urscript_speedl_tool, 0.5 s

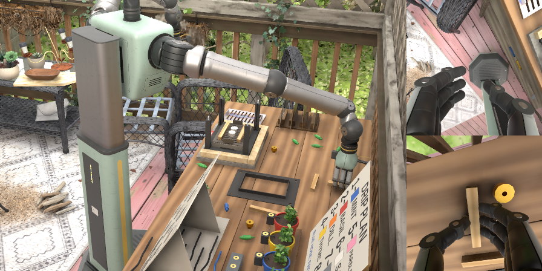R 547 1092 1668, 0 100 0, -43 0 -90, 11, tips 0 -14 143, 23 14 146, 0 14 146, -23 14 146. L -121 860 2281, 0 100 0, 58 0 -82, 28, tips 0 24 145, 23 -22 147, 0 -22 147, -23 -22 147. Base. Camera 1113, 1 47 88, 100 -2 0

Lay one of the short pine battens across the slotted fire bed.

speedl(in_tool([-0.100, -0.030, -0.073, 0.01, -0.01, -0.03]), a=5) # right
rq_move(255) # right
set_thumb([0.000, 0.000, 0.000]) # right
set_index([0.000, 0.000, 0.000]) # right
set_middle([0.000, 0.002, 0.001]) # right
set_ring([0.000, 0.000, 0.000]) # right
speedl(in_tool([-0.001, 0.000, 0.000, 0.00, 0.00, 0.00]), a=5) # left
rq_move(198) # left
set_thumb([0.000, 0.000, 0.000]) # left
set_index([0.000, 0.000, 0.000]) # left
set_middle([0.000, 0.000, 0.000]) # left
set_ring([0.000, 0.000, 0.000]) # left
set_base([0.000, 0.000, 0.000])
